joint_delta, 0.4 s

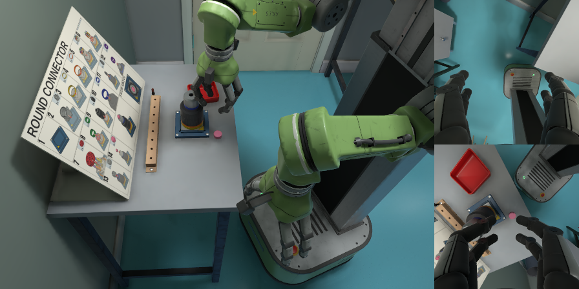R joints -10 -43 73 82 121 146 2, 375 -144 127, 1 0 -100, -64 77 -1, 33, tips 19 -25 146, 18 24 146, -18 24 146, -18 -24 146. L joints 1 -41 82 72 118 150 -152, 403 201 154, 0 0 -100, 0 -100 0, 126, tips 18 74 147, 18 -74 147, -18 -74 147, -18 74 147. Torso joints 740. Base. Camera 627 383 749, -26 -52 -81, -92 40 4

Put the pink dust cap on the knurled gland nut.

R456582259601584389890501t500500500i500501500m500500500r500500500 L500501500499500499500500 B500500500
